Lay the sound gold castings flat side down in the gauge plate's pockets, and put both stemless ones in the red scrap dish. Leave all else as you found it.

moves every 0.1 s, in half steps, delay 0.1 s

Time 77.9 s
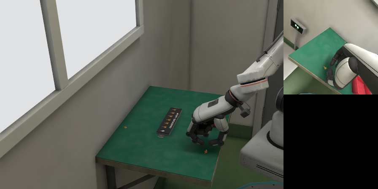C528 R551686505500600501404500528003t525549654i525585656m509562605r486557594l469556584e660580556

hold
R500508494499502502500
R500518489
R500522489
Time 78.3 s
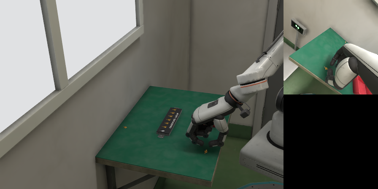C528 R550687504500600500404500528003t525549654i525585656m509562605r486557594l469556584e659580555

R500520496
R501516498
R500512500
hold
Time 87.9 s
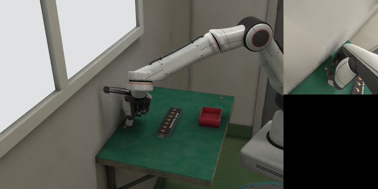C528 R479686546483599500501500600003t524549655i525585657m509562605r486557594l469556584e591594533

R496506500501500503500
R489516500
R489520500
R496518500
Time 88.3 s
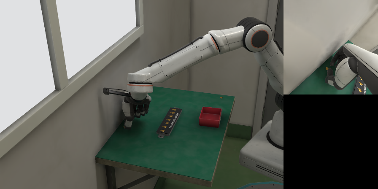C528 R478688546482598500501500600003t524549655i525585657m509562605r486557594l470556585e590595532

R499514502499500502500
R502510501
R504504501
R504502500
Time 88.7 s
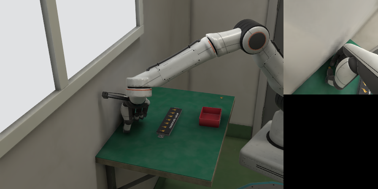C528 R476691546482598500501500600003t524549654i525585657m509562605r486557594l470555585e588596532

hold
hold
Rt500504500i501495500
hold
hold
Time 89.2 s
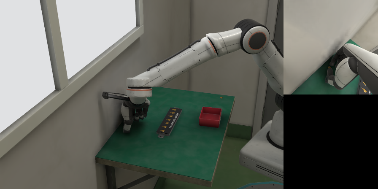C528 R477691546482598500501500600000t525551654i526582656m509562605r486557594l470555585e588596532

Rt500503501i500496501
Ri500496501
Rt500503500i500495500
Rt500500499i500499499m499500500r500500499
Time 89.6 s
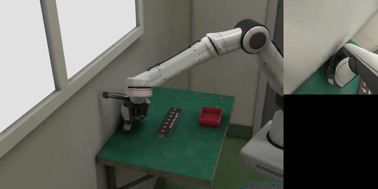C528 R477691546482598500501500600000t525553655i526578657m509562605r486557594l470555585e589596532

Rt500502498i500497497m500500497r500500497l500500497
Rt501504497i501496496m500499495r500500496l501500496
Ri501496498r500500496
R502496501t500505498i501495498m500500495r500500496l501501496
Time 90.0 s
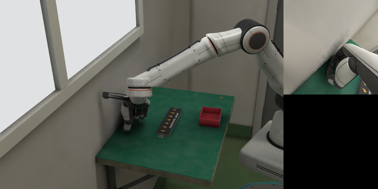C528 R477691546482598500501500600000t525553654i526579656m509561602r486557591l470556582e588596532

R502488501m500500495r500500496
R502482501t500504499r500500496l501501497
R502478501t500502500i500497499m500500496r499501496l500501497
R502478501i500498499m500501497
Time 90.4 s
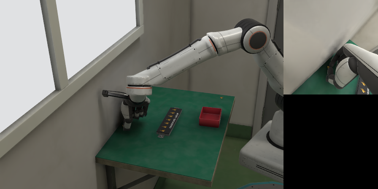C528 R477689546482598500501500600000t524553654i526577656m509561596r486557586l471557578e589596532

R502478501r499502498
R503484499t500503499m500501500r500502500
Rm500500502r500501501l500500501
hold
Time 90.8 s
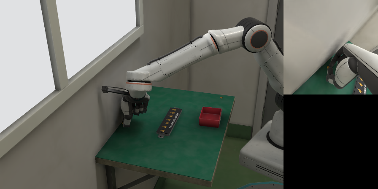C528 R477686546482598500501500600000t524554655i526577656m509562594r486559584l470558576e590595533

R502498501
hold
R510490502500502500500
R525478503503506499500
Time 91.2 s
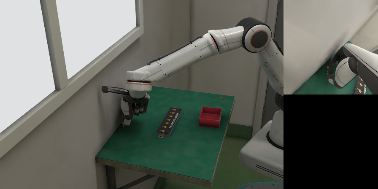C528 R477686546482598500501500600000t524554654i526578657m509562596r486559585l469558577e590595533

R548468504505514498500
R575468506507522494500t501502499i501497499
R594472508509526493500t501503499m500501500
R600478508510528491500t501503498i501496498m500501498r500501498l501500499
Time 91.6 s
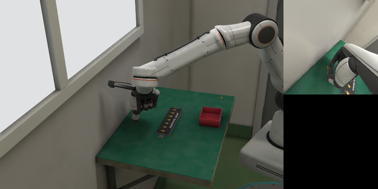C528 R489680548484599506513496599000t524554654i526578657m509562596r486559585l469558577e595591533

R600484508508530490500t501504498m500501497r500501497l501501498
R600486510509532488500i501495498m500500496r500501496l501501497
R601488511509532488500t501505498m500501496l500501497
R601490511507530488500r499501497
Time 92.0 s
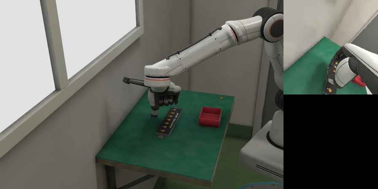C528 R511676550492599515534489593000t525554654i527578657m509563592r486560582l470559574e604587533

R601492512508530486500i501494497m500501498
R601494512508532486500r499501498
R599496512505532487500
R601498512505532487500
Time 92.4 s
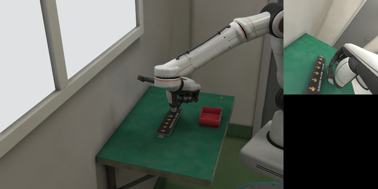C528 R533675553502598520553482583000t525554654i527578657m509564590r485560580l469559573e610584534

R601500512504530484500
R601502512504530484500
R594504512503530486500
R585510513503528486500
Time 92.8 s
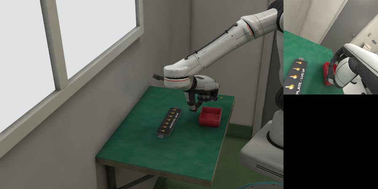C528 R555675555515597521568475569000t525554654i527578657m509564589r485560580l469559573e617581537

R565514509503520488500
R543516506501512492500
R525512503500508496500
R510506502t501503498i500495497r500501500
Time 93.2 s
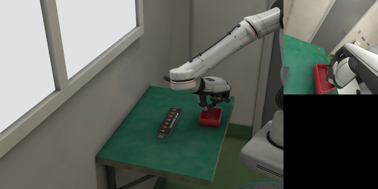C528 R567678557523595519575470559000t525554654i527578657m509564589r485560580l469559573e620580538

Rt501503499i500496498m500500501r500500501
Rt500502499i500497498m500499503r500499502l501499502
Rm500499504r500499503l501499503
R502504501m500499504r500499504l501499503
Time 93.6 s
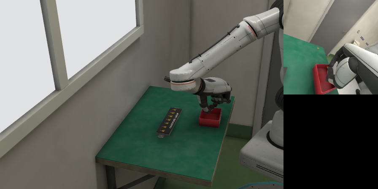C528 R568678557524595519575470559000t525554654i526577657m510563591r486560581l469558574e620580539

R502512501501500498500m500499503
R502518501501502498500
R501520503
R501518503
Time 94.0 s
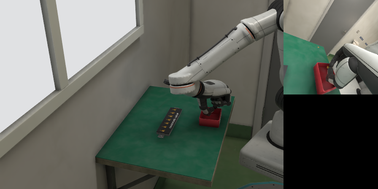C528 R568682557525595519575469558000t524554654i526577657m510562595r486559584l469558576e618581538

R502518501t501502499m499500501r500500501l501500501
R501516498
R500510500
R502506501
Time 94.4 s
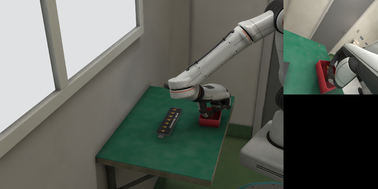C528 R568685557525595519575468558000t525554654i526577657m509562595r486559585l470558577e616581538

hold
hold
hold
Rt500501499i500499499
Rt499500500i500499500
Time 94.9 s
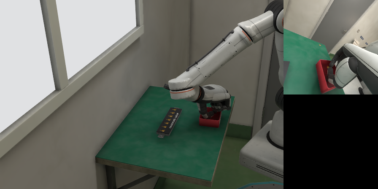C528 R568686557525595519575469558000t525554654i526577657m509562595r486559585l470558577e615582538

Rt500499500i500501500
Rt500498500i500502500
Rt500496500i499505500m500500501r500500501l500500501
Rt500497500i499505500m500500503r500498504l500498503
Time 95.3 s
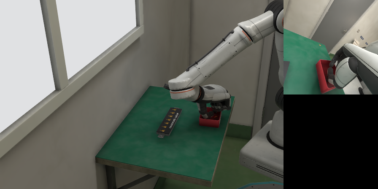C528 R568686557525595519575469558000t525552654i526579657m509562596r486559585l470558577e616582538

Rt500499500m500501505r500497505l501498504
Rm500502505r500498505l501498504
Rm500500503r500500503l501500502
Rm500500503r500500503l500500503
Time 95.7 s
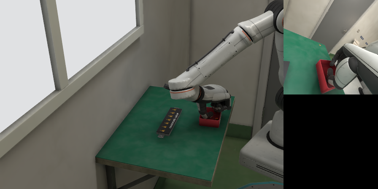C528 R568686557525595519575469558002t525550654i525584657m509563600r486557591l470555582e616582538

Rm500500503r500500502
Rm500500503r500500502
Rm500500503
R501488503t500498500i500501499
R501470503
R506460511497500501500
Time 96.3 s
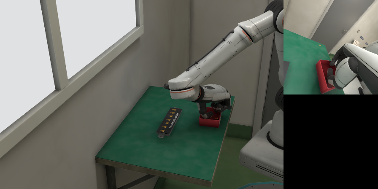C528 R568685557525595519575469558001t525550654i525584657m509562605r486557594l469555584e616581538

R515464528496500505500
R525474551494500509500
R535484574491500512500
R544494589490500513500
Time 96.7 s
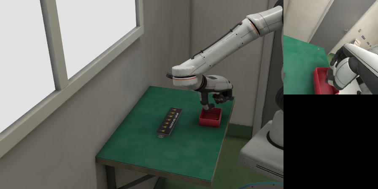C528 R570678562521596516576474559004t524549654i525585656m509562605r486557594l469555584e625579541

R547502592490502515500
R545508591490502515500
R543514593490500515500
R541518585492500514500
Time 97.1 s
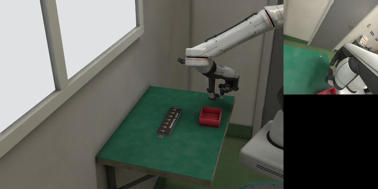C528 R579679581510599506579488560004t524549654i525585656m509562605r486557594l469555584e642577543

R537522573494500510500
R528524554496500509500
R517524533
R509518516501500503500
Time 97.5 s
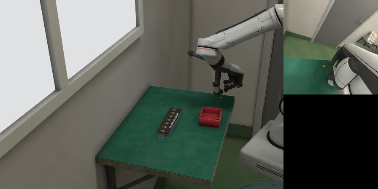C528 R586683597501600499580500561004t524549654i525585656m509562605r486557594l469555584e649578540

hold
hold
R500500500
hold
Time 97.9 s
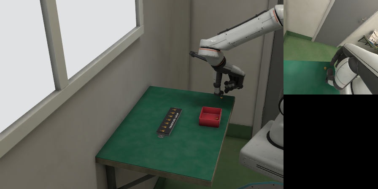C528 R586686599500600499580501561004t524549654i525585656m509562605r486557594l469555584e649578540

R499504504
R492512510503500499500
R491520512
R494522509
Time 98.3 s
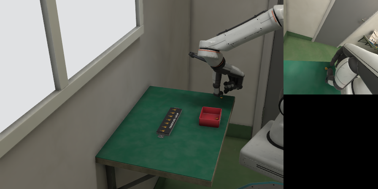C528 R586687600500600500579500561004t524549654i525585656m509562605r486557594l469555584e647578540

R499520504
R499514502
R500508500
hold
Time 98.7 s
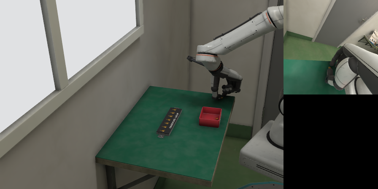C528 R585692601501600501580499561004t524549654i525585656m509562605r486557594l469555584e644577542

hold
R502502501i500500501
hold
hold
hold
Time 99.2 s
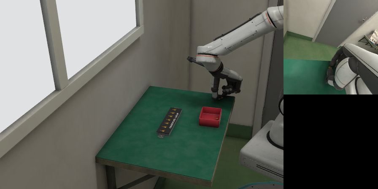C528 R585692601500600501580499561004t524548654i526584656m509562605r486557594l469555584e644577542

Rt500503500i500498501
Rt500505500i500496500
hold
Rt500504500i500495500
R500502500t500503500
Rt500503500i501496501
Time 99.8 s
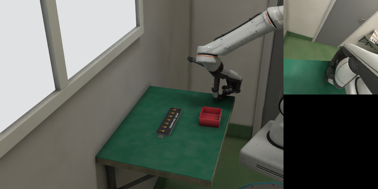C528 R585692601500600501580499561000t525553654i526580656m509562605r486557594l469555584e644577542

Rt500500499i500499500
Rt500502498i500497499m500500498r500500498l501501498
R500502500t501504497i501496497m500499495r500500496l501501496
R500494500i501496498r500500496
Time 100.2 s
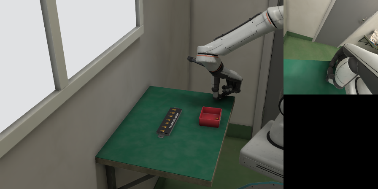C528 R585692601500600501580499561000t524553654i526579656m509562605r486557593l470555584e644577542

R500486500t501505498m500500495r500500496l501501496
R500482500t500504498m500500495r500500496l501501497
R502482501t500503499i500498499r500500496l501501497
R502482501t500502499m500500496r500501496l500501497
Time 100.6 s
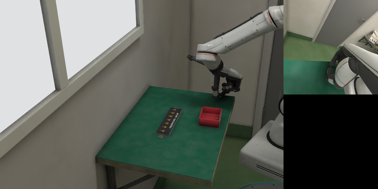C528 R585690601500600501580499561000t525553654i526579656m509562598r486557588l470557579e645578541

R500482500m500501498
R500488500r499502499
Rm500501501l500499501
hold
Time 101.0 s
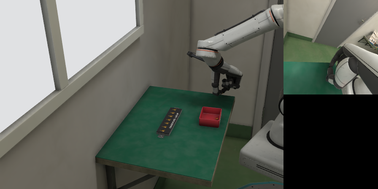C528 R585686601500600501579499561000t525553654i526579656m509562595r486558584l470558576e646578541

hold
hold
R496484490501500498500
R490468472504500495500
R477464445507500492500
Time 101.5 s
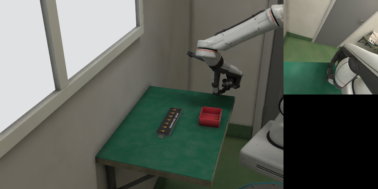C528 R584685600501600501580499561000t525553654i526579656m509563595r486559585l469557577e647578541

R467472420510500487500t500503499
R462480407509498484500i500497499m500500499r500501499l501501499
R461488404509498484500t501504498m500500497r500501497l501501498
R460494402509500484500i501496498m500500496r500501496l501501497
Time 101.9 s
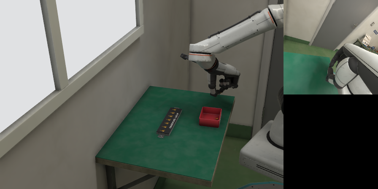C528 R579678585509599508579488560000t524553654i526579656m509563595r486559585l469557577e643577543

R461498404509500484500t501505498i501495498m500501496l500501497
R466502413508500486500m500501497r500501497
R472506426506500490500m500501498
R480508447503500493500i501495497r500501498l500501499
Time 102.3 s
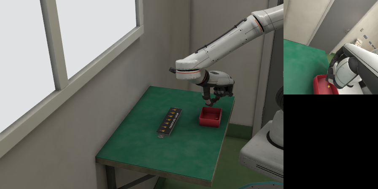C528 R571677565521596517576473559000t525554655i526579657m509564591r486560581l469559573e627579541

R489508468500500496500
R495506485499500497500
Ri501496498m500500499
Rt500503499i500497499m500500501r500500501l501499501
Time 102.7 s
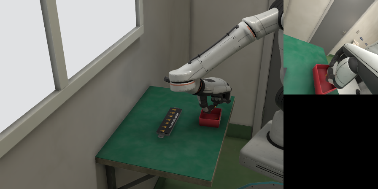C528 R568679557525595520575468558000t525553655i526579657m509564590r486561579l468560572e619581538

Rt500502499i500498499m500499503r500499503l501498502
R502500501m500499505r500499504l501498503
R502510501499500502500m500499504r500499504l501499503
R502522501m500499503l501499503
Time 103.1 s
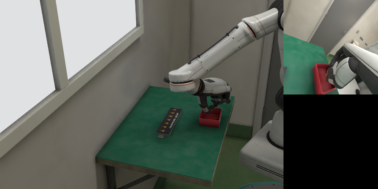C528 R568679557525595519575469558000t525553655i526579657m509563592r486560582l469558574e619580538

R503528499
R502526501m500500502
R502520501t501503498i501497498m500501500
R502510501m500501499r500500499l500501499
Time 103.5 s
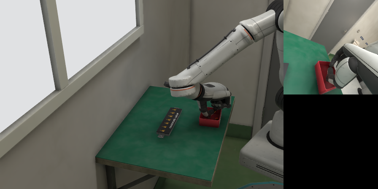C528 R568684557525595519575469558000t525553655i526579657m509562595r486559585l469557577e617581538

R502504501m500501498r499501498l500501498
Rt500502499i500498499m500500499r500500499l501501499
Rm500499501l501500501
R500498500r500499501
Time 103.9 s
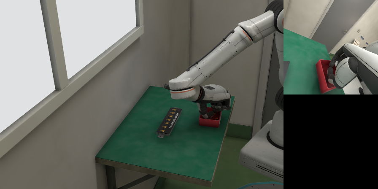C528 R568686557524595519575469558000t525553654i526579656m509563594r486560583l469558576e616581538

Rm500500501
Rt500501500i500499500m500501500l500500499
Rt500499500i500501500m500501499r500501499
Rt500498500i500502500
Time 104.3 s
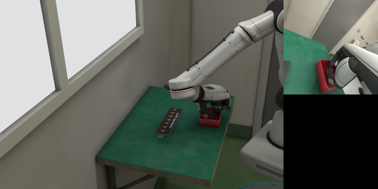C528 R568686557524595519575469558000t525553654i526579657m510563595r486559584l469558577e616581538

Rt500497500i500503500
Ri500503500m500500503r500499503l500500502
Rr500501505l500499502
Rm499500508r499501505l500499502
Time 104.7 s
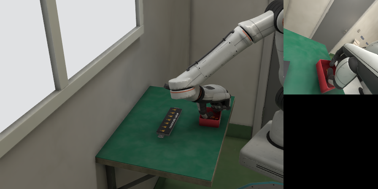C528 R568686557524595519575469558000t525551655i526582657m510563595r486559584l469558576e616581538

Rm499499507r499501504l500500502
Rm500498506r500500503l501500502
Rm500500503l501500502
Rm500500502r500499502l501500502
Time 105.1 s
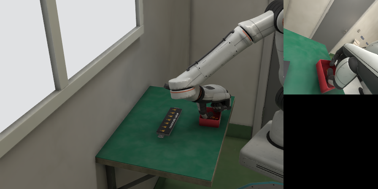C528 R568686557524595519575469558001t525550655i526583657m509561603r486560590l469557579e616581538

Rl500500502
R502496501t500497500i499503500m500500501r500499501l500500502
R502480501t500492500i499508500m500500501r500499501l500500502
R502460501499500502500t499486502i498513500r500499501
R501446498498500506500t498484502i497516502r500499501l501499502
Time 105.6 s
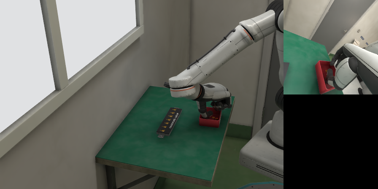C528 R568683557524595519575469558009t525545655i525588657m509562605r486559592l469557582e617581538

R500438494498498510500r500499501
R499436482496494520500i499506501
R498438473494492530500t500498500
R499448471493490534500
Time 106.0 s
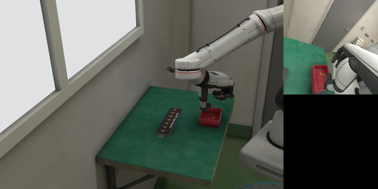C528 R566670554512598517576481561029t523532657i523602658m509562605r486557594l470556584e628579540

R499460471493490534500
R497470471490490535500
R496474473488490534500
R497482475490492530500
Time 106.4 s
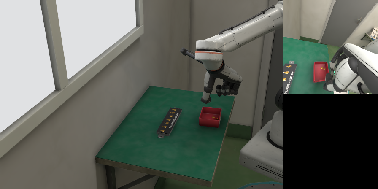C528 R564662547484598511573504568030t523531656i523602658m509562605r486557594l470556584e646578544

R497490480491494527500
R499496487492494520500
R499500491493496512500
hold
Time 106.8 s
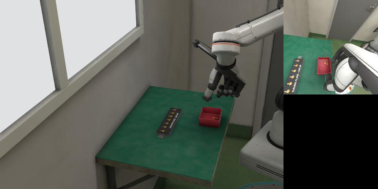C528 R563660542467594504568521570030t523531656i523602658m509562605r486557594l470556584e659579549

hold
R501498503500500500500
hold
R502500501
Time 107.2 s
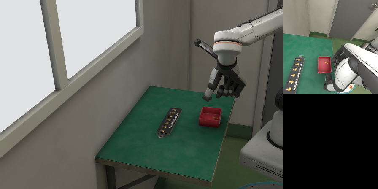C528 R562660542465594503567522570030t523531656i523602658m509562605r486557594l470556584e660580550

hold
hold
hold
hold
